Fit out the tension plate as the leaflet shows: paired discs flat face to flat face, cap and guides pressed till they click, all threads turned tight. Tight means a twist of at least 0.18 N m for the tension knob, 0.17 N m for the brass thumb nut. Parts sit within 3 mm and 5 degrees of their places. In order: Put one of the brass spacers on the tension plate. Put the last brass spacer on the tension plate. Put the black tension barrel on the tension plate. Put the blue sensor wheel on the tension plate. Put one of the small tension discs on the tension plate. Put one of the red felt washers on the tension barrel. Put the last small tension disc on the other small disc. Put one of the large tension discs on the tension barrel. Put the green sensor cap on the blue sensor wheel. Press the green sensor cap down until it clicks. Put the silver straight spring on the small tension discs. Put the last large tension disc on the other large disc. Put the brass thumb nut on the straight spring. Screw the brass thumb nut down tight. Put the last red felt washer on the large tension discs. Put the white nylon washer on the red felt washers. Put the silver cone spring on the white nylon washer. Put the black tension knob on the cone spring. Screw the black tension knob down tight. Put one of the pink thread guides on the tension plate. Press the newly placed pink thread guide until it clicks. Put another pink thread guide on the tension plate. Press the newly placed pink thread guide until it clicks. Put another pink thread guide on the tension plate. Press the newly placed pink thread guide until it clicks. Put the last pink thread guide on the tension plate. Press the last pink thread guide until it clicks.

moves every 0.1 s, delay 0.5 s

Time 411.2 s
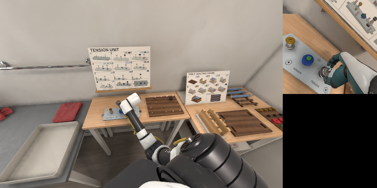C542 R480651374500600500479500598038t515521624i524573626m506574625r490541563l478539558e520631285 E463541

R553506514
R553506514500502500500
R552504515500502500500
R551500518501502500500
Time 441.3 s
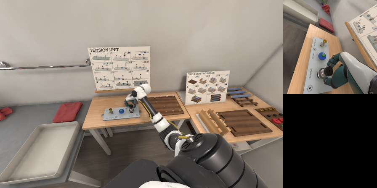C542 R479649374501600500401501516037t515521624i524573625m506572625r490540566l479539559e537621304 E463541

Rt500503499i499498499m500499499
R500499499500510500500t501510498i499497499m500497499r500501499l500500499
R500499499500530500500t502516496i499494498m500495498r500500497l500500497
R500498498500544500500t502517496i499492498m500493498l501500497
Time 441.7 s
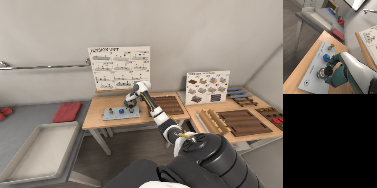C542 R479649374500600501400500499028t515525625i524568626m506568625r490540566l479539560e537619307 E463541

R499498498500548500500r500500497
R499498499500549500500i498491498m499492497r500500497l501501497
R499498499501550500500
R499498499501550499500r500500497l500500498
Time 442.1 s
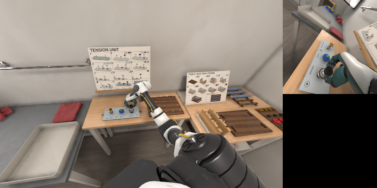C542 R479649374500600500401500511026t515526624i524566625m506567625r490540565l479539559e537620307 E463541

R500498499500549499500r500501497l500500498
R500498500500549499500
R500499500500550499500
R500499499500549499500m500494498r499501498l500501498
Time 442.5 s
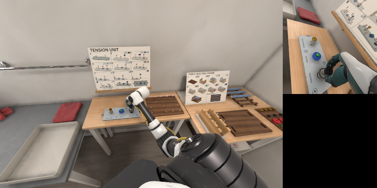C542 R479649374499600499439500579024t514527624i524566626m506566625r490540561l479540555e530629291 E463541

R500498499500549499500
R500499499500548499500
R500499499500549499500r500502499l500501499
R500498499500538499500t501508498i499496499m500497499r500501500
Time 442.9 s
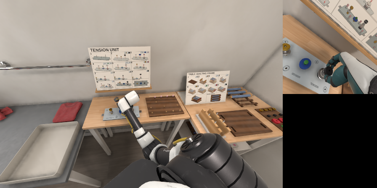C542 R480649374499600500507501600024t515527624i524566626m506566625r490541558l479540553e512630284 E463541

R500498499500518500500t501500500i500501500m500499500r500499500l500500501
R500498499500505500500t500498500i500502500m500502500r500499501l500499501
R500498498500501500500t501496500i500504500m500504500
R500498498t501496500i500507500m500507500r500500502l500500502
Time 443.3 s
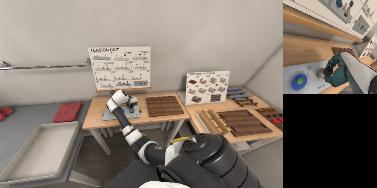C542 R480649374500600500572500569024t515527624i524566626m506566625r490542556l478541551e499623289 E463541

Ri500505500m500504500r500498503l500500502
Rr500499506l501499505
Rr500500504
Rr500499503l500500503
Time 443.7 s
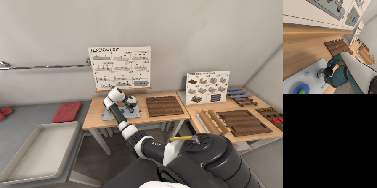C542 R480649374500600500583500556030t515524624i524568626m506568625r490541557l478541552e496620292 E463541

R500498499500489500500r500500502l500500502
R500498499500470500500m501501501r500500502
R500499498500456500500r500500502
R500498498501452500500r500500502l501500501
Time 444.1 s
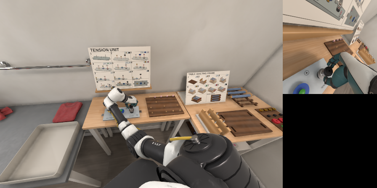C542 R480649374500600500583500556037t515521624i524573626m506572625r490540562l478540555e496620292 E463541

R500498499501451500500
R500498499500452500500
R500498499500451500500l500499501
R500498499501451501500
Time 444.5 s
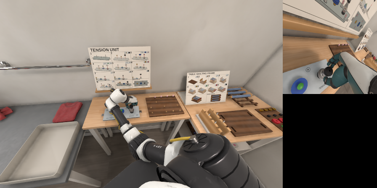C542 R480649374500600499556501583038t515521624i524573626m506573626r490540565l478540558e502625286 E463541

R500498499500451501500
R500498499500451501500
R499498499500451501500
R499498499500451501500
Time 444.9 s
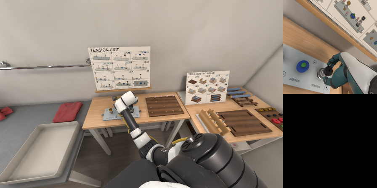C542 R479649374501600499487501599038t515521624i524573626m507573626r490540566l479539559e516630285 E463541

R500498499499452500500
R500498499499452500500
R500497499499462501500t500505500i500494500m500494500
R500497499499480501500
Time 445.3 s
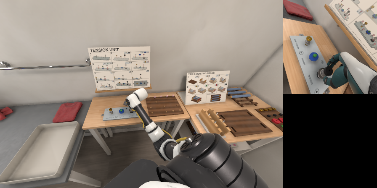C542 R479649374501600501424500565038t515521624i524573626m507573626r490540566l479539560e534628294 E463541

Rt500505500i500494500m500494500
Rt500501500i500494500m500494500
R500498499500500500500t500499500i500494500m500498500
R500499499t500506499i499497499m499496498l500500499
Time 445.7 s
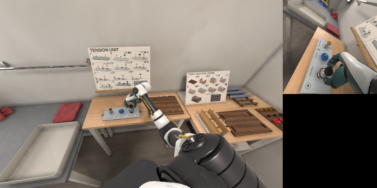C542 R479649374500600501400500504036t515521624i524572626m507572626r490540566l479539560e537620307 E463541

R501499499500510500500t501513497i499495498m499494497r500500497l501501498
R501499499500530500500t502519495i499493497m499492496l501500497
R500499499500544500500r500500497l501501497
R500498499500549500500t501516496i498490498m500491497r500500497
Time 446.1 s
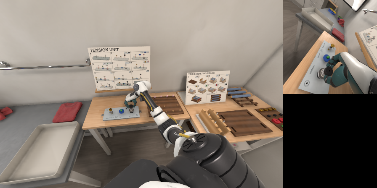C542 R479649374500600500400500499028t515524625i524566626m507566627r490540566l479539560e536619308 E463541

R499498499500549500500r500500497l500500498
R499498499500549499500i498490497r500500497l500500498
R500498499500549499500r500500497l500500498
R500499499500549499500
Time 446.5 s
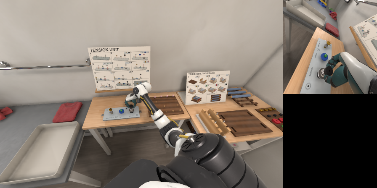C542 R479649374500600500407500536024t515527624i524566625m506566625r490540563l479539557e538624301 E463541

R500499499500549499500r500501498l500501498
R500498499500549499500
R500498498500549499500
R500499498500549499500r500501499l500501499
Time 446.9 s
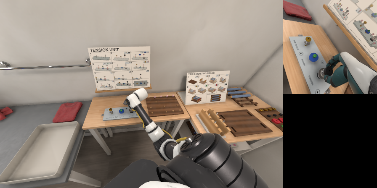C542 R479649374499600499454500589024t515526624i524565626m506566625r490540560l479540554e525630288 E463541

R500499499500549499500
R500498499499549499500
R500498498500538499500t501509498i499496499m500496499
R500498498500519499500t500501500i500501500m500499500
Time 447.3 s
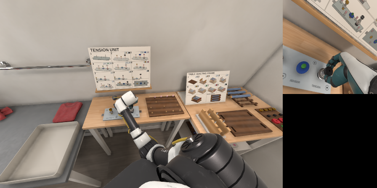C542 R479649374499600500517501599024t515526624i524565625m506565625r490540558l478541552e512630284 E463541

R500498498500505500500t500498500i500502500m500502500
Rt500496500i500504500m500504500
R500498499500489500500t500495500i500506500m500507500r500500502l500499502
R500498499500470500500i500506500m500506500l500498504
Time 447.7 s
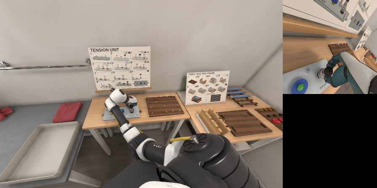C542 R480649374500600500580500560025t515526624i524565625m506565625r490541557l478542552e497621291 E463541

R500499499500456500500t500499500i500503500m500503500r500499505l500499504
R500498499500451500500l500500503
R500498499501451500500l500500503
R500498499501451501500r500500502
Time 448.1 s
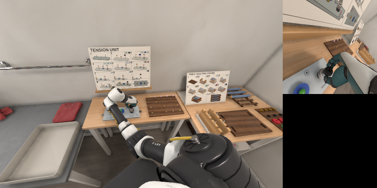C542 R480649374500600500579500561033t515522624i524570625m506570626r490541557l478541552e497621291 E463541

R500498499501451501500r500500502
R500497499501451500500l501500501
R499498499500451500500r500500503l501499502
R499498498500451501500l501500501
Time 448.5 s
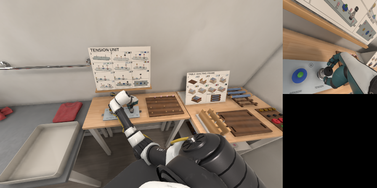C542 R480649374500600499532501595038t515521624i524573625m506573626r491540562l478540556e505627285 E463541

R499498499500451501500l500499501
R500497499499451501500
R500497499499452501500
R500498499499451500500
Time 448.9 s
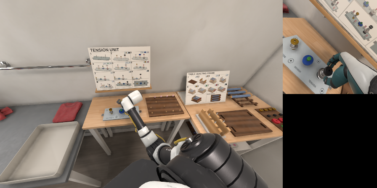C542 R479649374501600500452500588037t515521624i524573625m506573626r491540565l479540559e525630288 E463541

R500498499500462501500t500505500i500495500m500494500
R499497499500481501500
Rt500505500i500495500m500494500
R500498499499499500500t500500499i500495500m500494500
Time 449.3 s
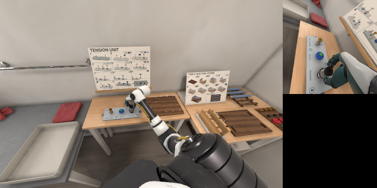C542 R479649374501600500406501534037t515521624i524573625m506573626r491540566l478539560e537624301 E463541

Ri500495500m500494500
Rt500501500i500499500m500498499
R501499499500511500500t501508499i499498499m500496498r500500499l500500499
R501499499500530500500t501515497i499495498m500494497r500500497l501500497
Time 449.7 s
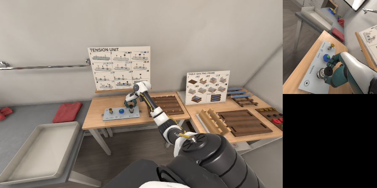C542 R479649374500600501400500499029t515524625i524568625m506567626r491540566l478539560e536619307 E463541

R501498498500544500500t502518495i499492497m500491496
R500498498500548500500t501516496r500500497l501501497
R499498498500549500500r500500497l501501497
R499498498500549499500
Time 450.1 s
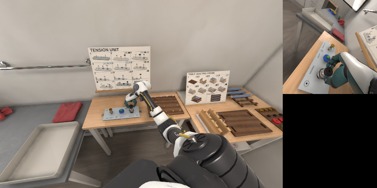C542 R479649374500600500400500501028t515523624i524566626m506566626r491540566l478539560e536619308 E463541

R499498499501549499500t502515496r499500497l500500498
R500498499501549499500
R500498499500550499500i498492498r500500497l500500498
R499498499500549499500
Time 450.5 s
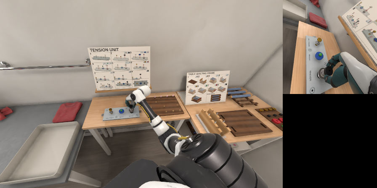C542 R479649374499600499425500566025t514527624i524566625m507566626r491540562l479540556e534628294 E463541

R499498499500549499500
R499498499500549499500m499491497r500501499l500501499
R499498499500549499500
R499498499500549499500
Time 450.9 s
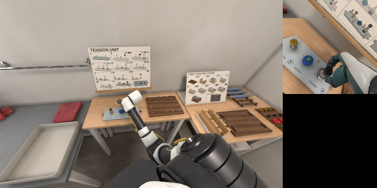C542 R480649374499600500489500599025t515526624i524566625m507566625r490540559l479540553e516631284 E463541

R500498499500538500500t501508498i500496499m500496498
R500498499500518500500t501500500i500501500m501500500r500499500l500499500
R500497498499505500500t501498500i500503500m500502500
Rt501497500i500505500m500504500
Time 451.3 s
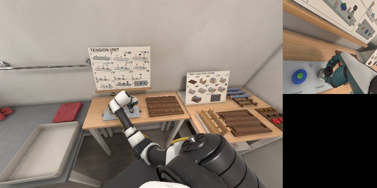C542 R480649374500600500558500581025t515526624i524566625m506565625r491540558l479541552e501625286 E463541

Rt500497500i500504500m500504500
R499499499
Rt500499500m500504500r500500503l500500503
Ri500501500
